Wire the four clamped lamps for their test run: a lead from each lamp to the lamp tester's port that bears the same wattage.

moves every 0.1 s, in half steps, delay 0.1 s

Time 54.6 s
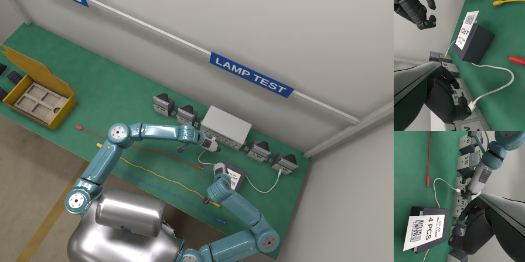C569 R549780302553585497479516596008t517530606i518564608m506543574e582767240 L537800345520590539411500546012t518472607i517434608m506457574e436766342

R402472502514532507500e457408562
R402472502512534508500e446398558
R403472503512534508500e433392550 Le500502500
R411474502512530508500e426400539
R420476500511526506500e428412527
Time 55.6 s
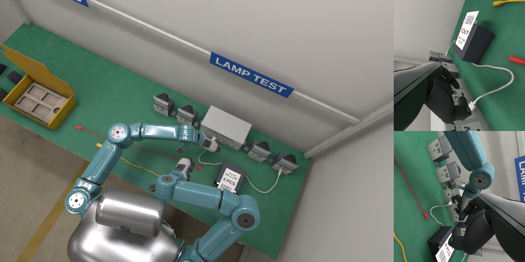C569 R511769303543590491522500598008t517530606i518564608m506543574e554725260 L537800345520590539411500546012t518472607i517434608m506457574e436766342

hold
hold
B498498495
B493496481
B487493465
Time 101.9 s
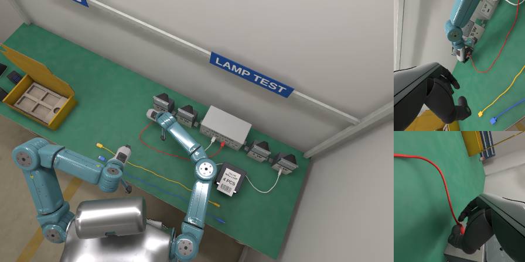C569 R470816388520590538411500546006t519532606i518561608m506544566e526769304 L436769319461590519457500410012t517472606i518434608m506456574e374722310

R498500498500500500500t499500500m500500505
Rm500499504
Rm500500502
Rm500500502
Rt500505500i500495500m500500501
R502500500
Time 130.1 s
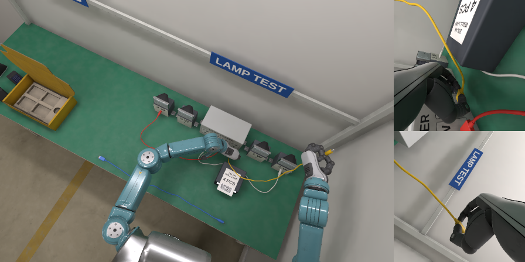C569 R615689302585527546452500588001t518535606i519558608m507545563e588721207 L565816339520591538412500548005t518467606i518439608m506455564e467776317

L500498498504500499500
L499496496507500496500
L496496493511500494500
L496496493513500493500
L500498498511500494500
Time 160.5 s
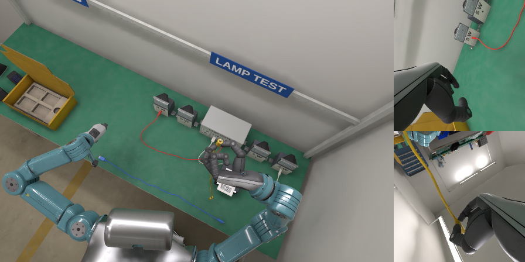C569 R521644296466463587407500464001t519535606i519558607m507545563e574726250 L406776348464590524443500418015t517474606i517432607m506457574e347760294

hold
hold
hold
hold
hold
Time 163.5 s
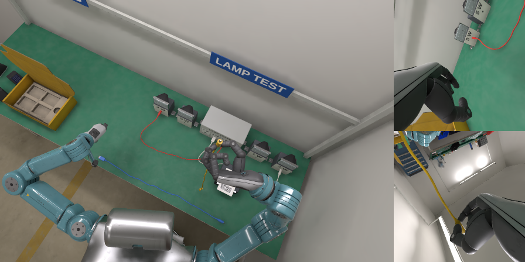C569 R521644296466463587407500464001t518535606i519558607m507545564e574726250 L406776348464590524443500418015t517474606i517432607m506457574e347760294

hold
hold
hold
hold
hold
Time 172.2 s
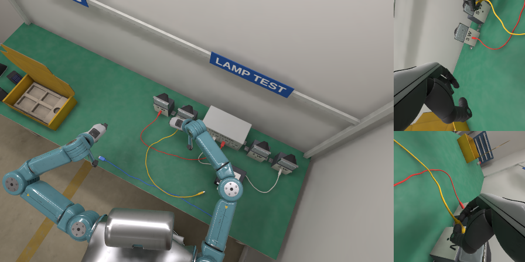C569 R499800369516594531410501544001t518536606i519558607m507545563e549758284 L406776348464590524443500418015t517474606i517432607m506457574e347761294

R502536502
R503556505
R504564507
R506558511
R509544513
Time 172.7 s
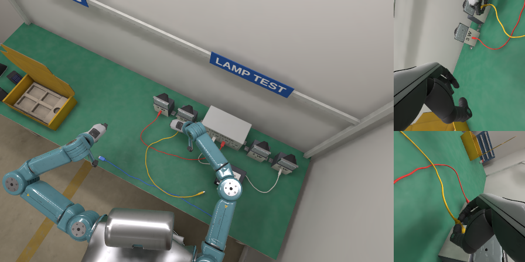C569 R500811370516594531410501544001t518536606i519558607m507545563e549766285 L406776348464590524443500418015t517474606i517432607m506457574e347761294

R507524513
R504510511
R504502507
hold
hold
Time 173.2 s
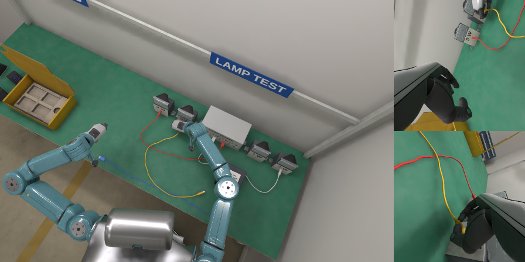C569 R501816373516594531410501544001t518536606i519558607m507545563e547769285 L406776348464590524443500418015t517474606i517432607m506457574e347761294

hold
R500500502
R501500504
R501500504
R503500504
R503500504
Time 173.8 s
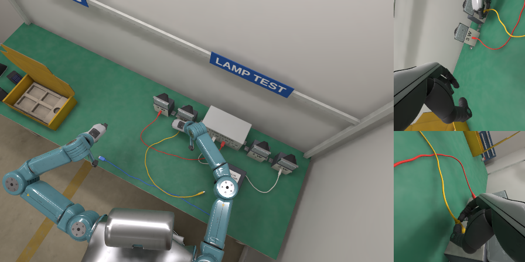C569 R502816373516594531410501544001t518536606i519558607m507545563e546769286 L406776348464590524443500418015t517474606i517432607m506457574e347761294

R503500504
R503498505
R503498505
R505498505t500504498
R505498505t500505498i500495498
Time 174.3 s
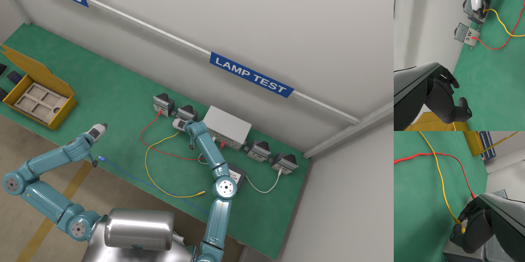C569 R502816374516594531410501544001t518536606i519558607m507545563e546769286 L406776348464590524443500418015t517474606i517432607m506457574e347761294

Rt500506497
Ri501494497
Rt500507496i501493496
Rt500508496i501492496
hold
Rt501512493i503488493
R505500503t501516491i503485491
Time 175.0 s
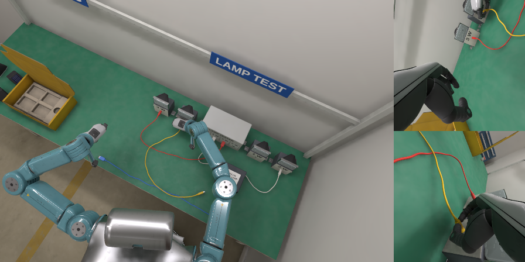C569 R502816375516594531410501543000t519536606i518558608m507545563e545769286 L406776348464590524443500418015t517474606i517432607m506457574e347761294

hold
R503500504t501517491i499486491
R505500505i501485490
R507500507
R510498508
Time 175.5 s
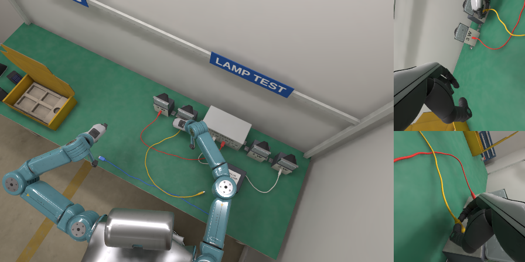C569 R502816375516594531410501543000t519537606i518558608m507545563e545769286 L406776348464590524443500418015t517474606i517432607m506457574e347761294

hold
R512498508
R512498508
R510498508
hold
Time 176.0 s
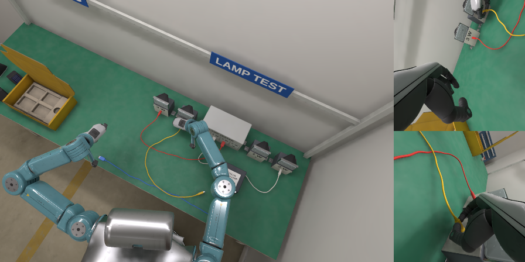C569 R503816375515594531410501543000t521537606i518558608m507545563e544770287 L406776347464590524443500418015t517474606i517432607m506457574e347761294

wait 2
Rt499515491
hold
R509498504t499508496i502491495
R502500502500500500500t501500500i500499500
R500500500t500499500i500501500
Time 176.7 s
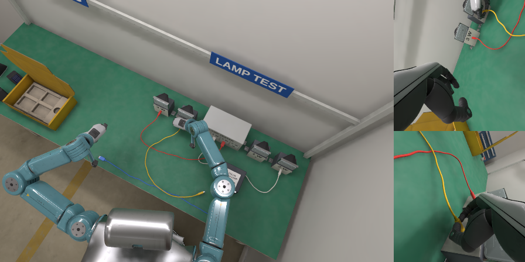C569 R503816376516594531410501543000t521537606i518558608m507545563e544770287 L406776348464590524443500418015t517474606i517432607m506457574e347761294

Rt500498500i500502500
R500500498502500500500t500498500i500502500
R499500494504502499500t500497501i500502500
R496500489507504496500t500498500e525484491
R492500479511504494500
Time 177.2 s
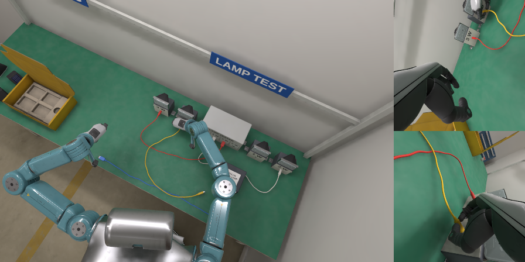C569 R502816375516593533410500544004t521534607i518561609m507545563e547768286 L406776348464590524443500418015t517474606i517432607m506457574e347760294

R491500477511504496500t499500499m500499502
R492504483t498499500m500499506
R494502493502502500500i500500499m500498507
R498500498t498499500m500499507
Rm500500505
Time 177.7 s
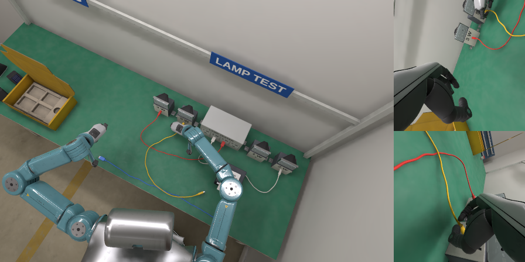C569 R501816371520590538411500546004t519533606i518562608m507543569e551766284 L406777348464590524443500418015t517474606i517432607m506457574e347760294

Rm500501504
Rt499500500
Rt499503500i500498500
R498502500t499505500i500495500
R496506501t500504500
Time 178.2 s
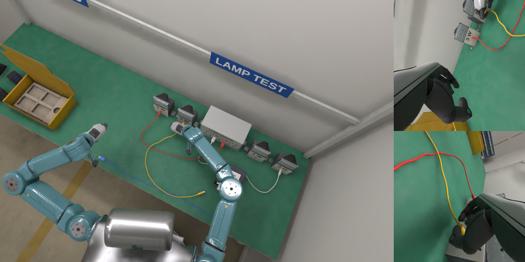C569 R501816371520590538411500546003t518534606i518561608m507543574e551766284 L406776348464590524443500418015t517474606i517432607m506457574e347760294

Ri500495500
R500502502t500501500i500495500
R503498504t500501500i501495500
R505496505t500502500i500499500
R507496507t500501499i500497499
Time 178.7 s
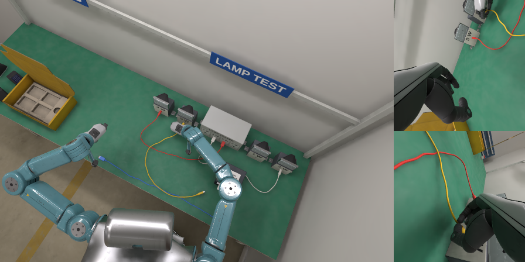C569 R500816372520590538411500546000t518537606i519554608m507543574e550766284 L406776348464590524443500418015t517474606i517432607m506457574e347760294

R509496506t501507496i502491495m500500498
R509498506t501512492i503486491m500500497
R510498508t501514492i503486491m500500497
R510500510i501486491m500500497
R513498514m500500497
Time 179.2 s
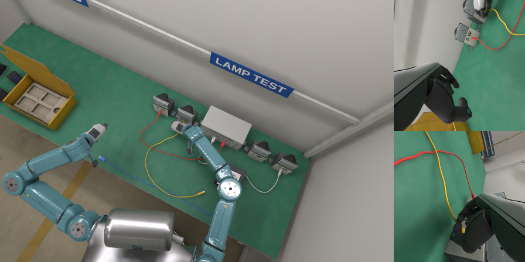C569 R501816372520590538411500546000t519538605i519553608m507544571e550767284 L406776347464590524443500418015t517474606i517432607m506457574e346760294

R515496515m500500497
R518496517m500500497
hold
Rm500500497
hold
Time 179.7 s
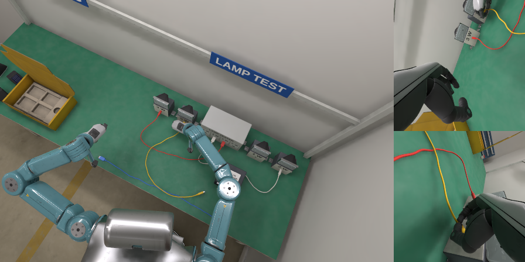C569 R502816374520590538411500546000t519538605i520553608m507544566e549767285 L406776347464590525443500418015t517474606i517432607m506457574e347760294

Rm500500497
hold
R513496512t502519488i504482486m500501498
R513496514t502521486i504480484
R515496515i504479484
R517496515t502521486
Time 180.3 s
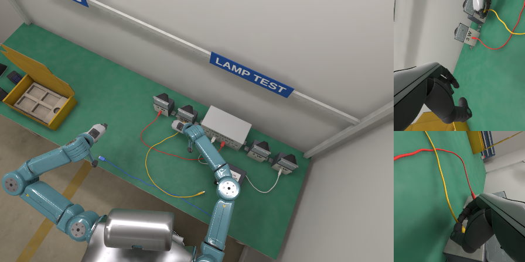C569 R502816374520591538411500546000t519538605i519553607m507545563e549767285 L406776347464590525443500418015t517474606i517432607m506457574e347760294

R520494516
R520494518
hold
R522494518504502499500
hold
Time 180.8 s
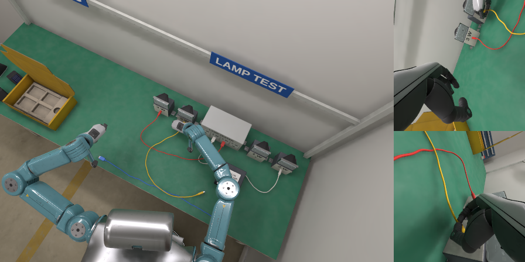C569 R502816374519591538411500545000t519538605i520553607m507545563e549768285 L406776347464590525443500418015t517474606i517432607m506457574e347760294

hold
R515496515t501518489i503482487
R510496510t501514492i503486490m500501499
R503498504t500511495i502489493
R497498496t500509496i502491495
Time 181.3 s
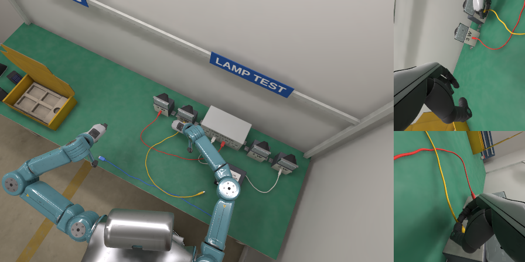C569 R501816374520590539411500546000t519538605i519553607m507545562e549767285 L406776348464590525443500418015t517474606i517432607m506457574e347760294

R497498495t500507497i502492496
R497500495t500506497i501493496m500500501
R497500495t500506497
Ri499494496
Rt501506498
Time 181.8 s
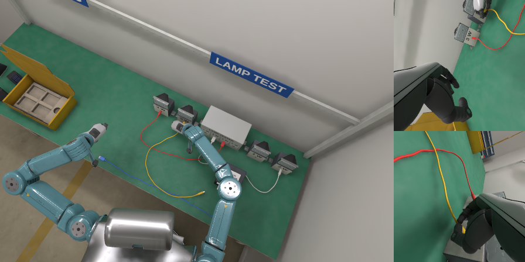C569 R501816373520590539411500546000t517537606i519553609m507546563e550767284 L406776348464590524443500418015t517474606i517432607m506457574e347760294

Rt501505498i501494497
hold
Rt501504498i501496497m500499501
Rt501500499i500502498m500500503
Rt500495500i499508499m500497507
Rt501493501i499510499m500499506
hold
Rt500497500m500500502
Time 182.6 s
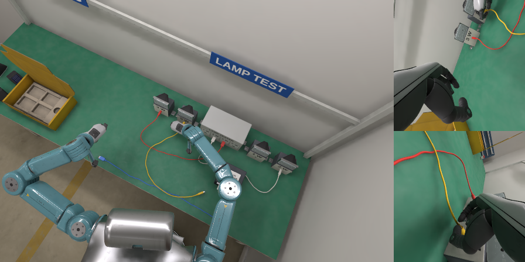C569 R501816373520590539411500546007t518531607i518562607m507544569e550767284 L406776348464590524443500418015t517474606i517432607m506457574e347760294

Rm499500505
hold
hold
Rm500500501
R500494500
R498486498
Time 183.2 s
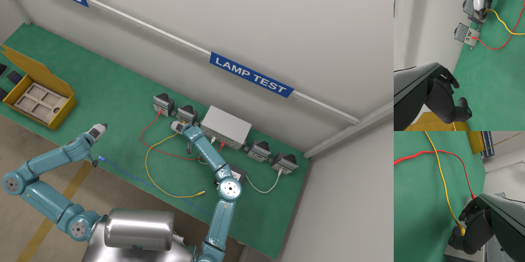C569 R501816373520590539411500546008t518530606i518564607m506543574e550767284 L406776348464590524443500418015t517474606i517432607m506457574e347760294

R496470491e505474497
R492454483
R489446476
R488448472
R489456474
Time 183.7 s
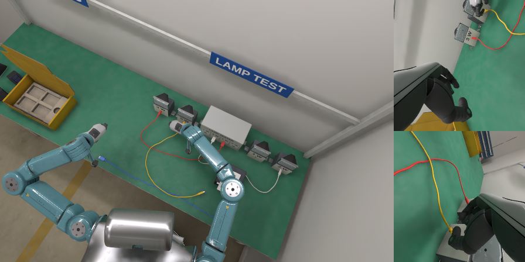C569 R499806369520590539411500546008t518530606i518564607m506543574e553759282 L406776348464590524443500418015t517474606i517432607m506457574e347760294

R492470481
R496484491
R499494496
hold
hold
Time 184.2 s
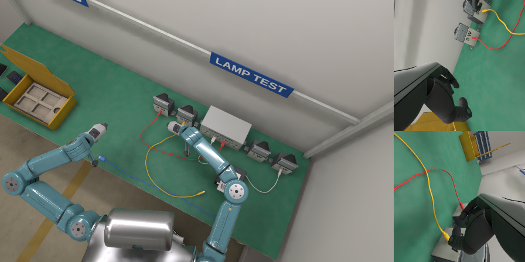C569 R498800365520590539411500546008t518530606i518564607m506543574e554756281 L406776348464590524443500418015t517474606i517432607m506457574e347760294

hold
R503502487500508500500t499495500i499504500
R505502474500516500500
R510500457500524500500t500496500e526464478
R512500447500530500500
R514500440500534500500i500501500
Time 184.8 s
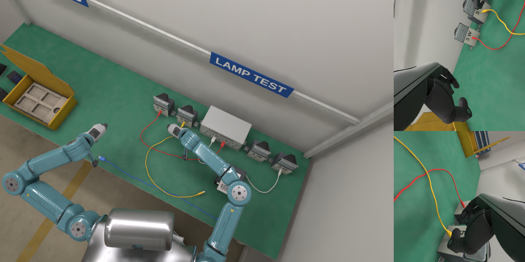C569 R499800359525590536418500557015t517526606i517568607m506543574e559750278 L406777348464590524443500418015t517474606i517432607m506457574e347761294

R516500438498536500500
R515502436498538500500
R515502436498538500500
R515502436500538500500
R516500438500538500500e503474487
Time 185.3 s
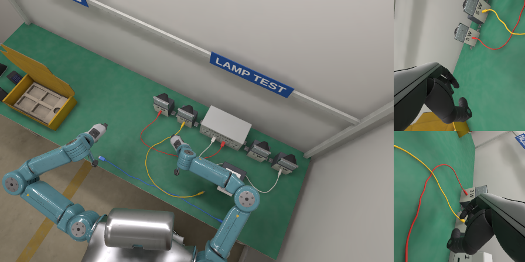C569 R504801342535590526441500581015t517526606i517569608m506543574e563744273 L406776348464590524443500418015t517474606i517432607m506457574e347760294

R516500438498538500500e494472491
R515500436498538500500
R515502436498538500500
R515502436500538500500
R516502438500538498500
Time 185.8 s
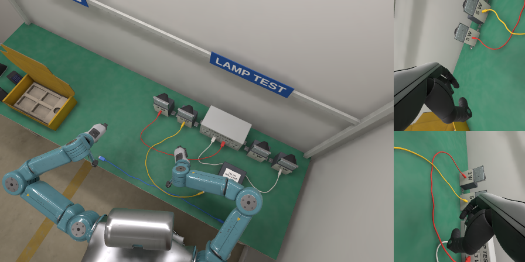C569 R508801324541590513472500596015t517526606i517569608m506543574e562738271 L406776348464590524443500418015t517474606i517432607m506457574e347761294

R516502438498538498500
R518502437498538500500
R518500437500538500500e485482499
R517500435500538500500e484482499
R516502438498536498500e486484501
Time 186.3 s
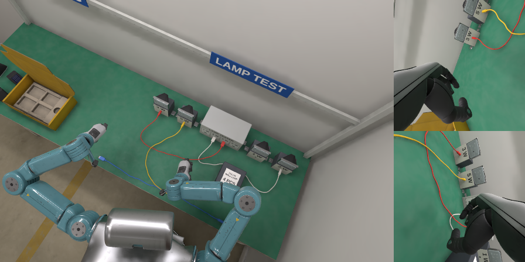C569 R513801307543590498506499600015t517526606i517569608m506543574e559734271 L406776348464590524443500418015t517474606i517432607m506457574e347760294

R516502448498532500500e483478495
R512500457498526500500e484470491
R508500470498518500500e486478493
R505500483500512498500
R502502491
